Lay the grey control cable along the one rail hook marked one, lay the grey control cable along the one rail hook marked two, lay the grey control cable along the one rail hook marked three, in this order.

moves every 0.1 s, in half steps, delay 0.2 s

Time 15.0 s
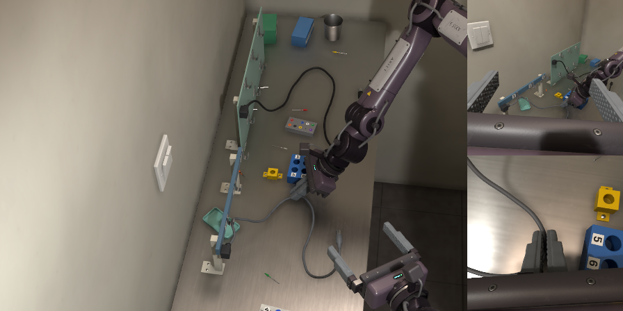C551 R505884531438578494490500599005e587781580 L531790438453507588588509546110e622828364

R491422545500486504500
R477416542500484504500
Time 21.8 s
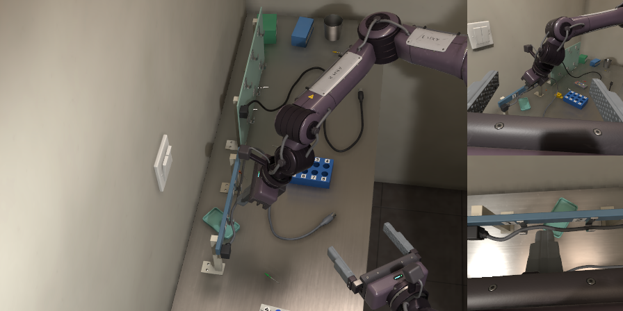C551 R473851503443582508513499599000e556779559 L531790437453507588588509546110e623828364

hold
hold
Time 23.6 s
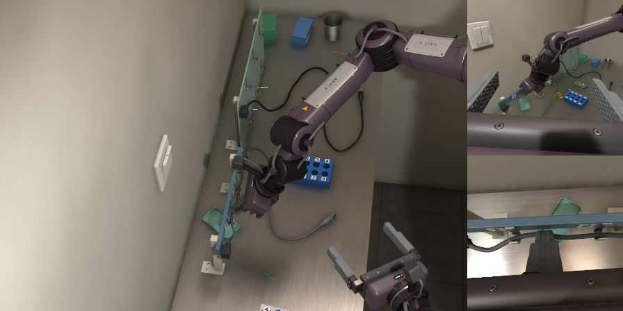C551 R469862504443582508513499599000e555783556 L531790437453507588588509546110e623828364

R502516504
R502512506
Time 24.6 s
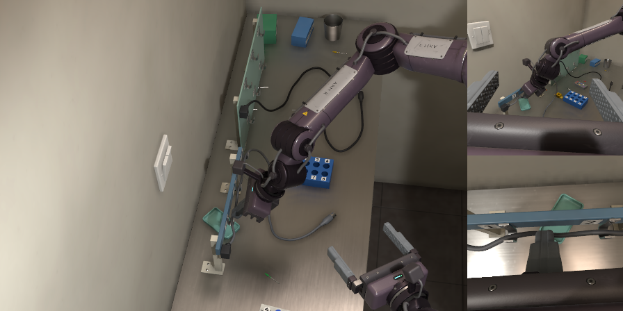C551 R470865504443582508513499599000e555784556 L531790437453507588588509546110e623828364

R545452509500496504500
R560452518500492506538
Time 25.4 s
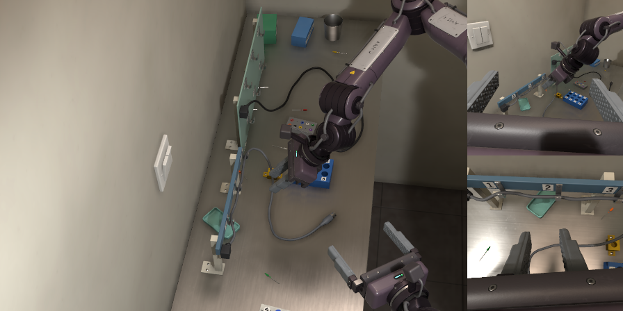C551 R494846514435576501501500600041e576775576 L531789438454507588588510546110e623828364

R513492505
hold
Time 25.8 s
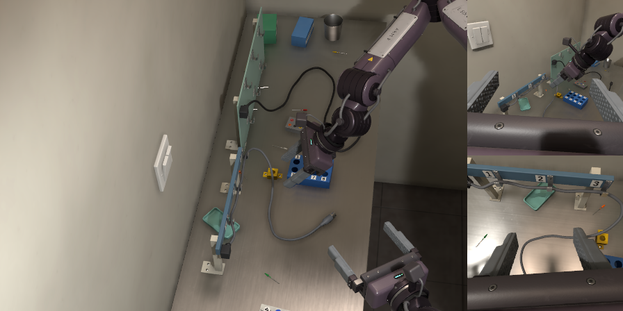C551 R500844518434575498496500600066e587771582 L531790438453507588588509546110e622828364

hold
hold
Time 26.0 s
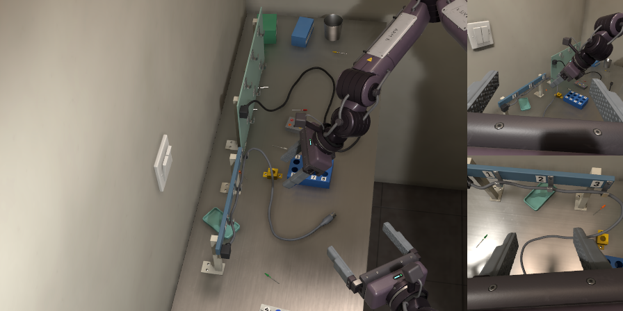C551 R499844517435576498496500600066e587771582 L531790437453507588588509546110e622828364

hold
hold
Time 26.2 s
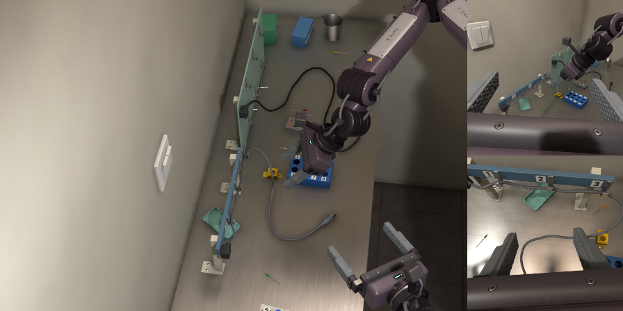C551 R500844517434576498496500600066e587771582 L531790438453507588588509546110e623828364

R502500499
hold
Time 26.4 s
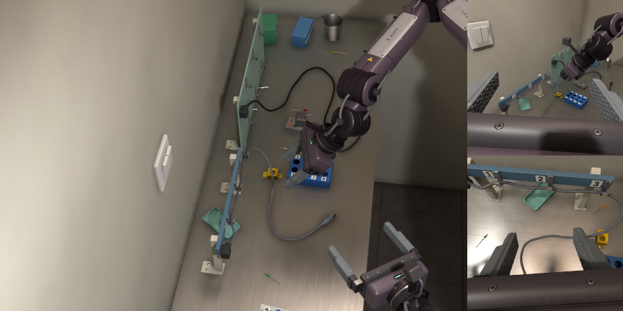C551 R500844518434576498496500600066e587771582 L531790438453507588588509546110e623828364

hold
hold
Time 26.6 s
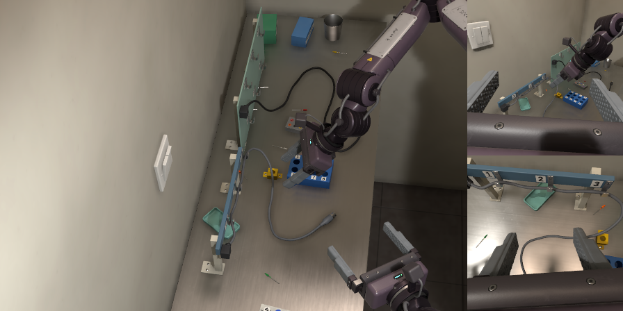C551 R500844517435576498496500600066e587772582 L531790438453507588588509546110e623828364

hold
hold
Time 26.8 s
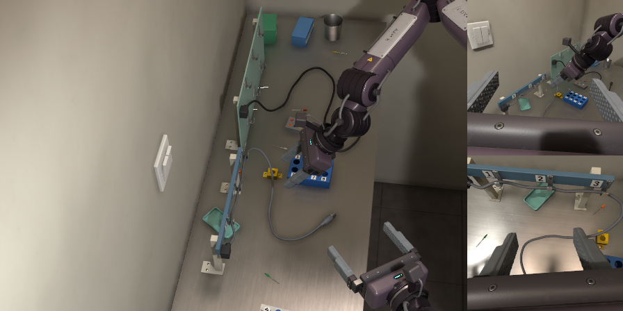C551 R500844518435576498496500600066e587772582 L531790438453507588588509546110e623828364

done
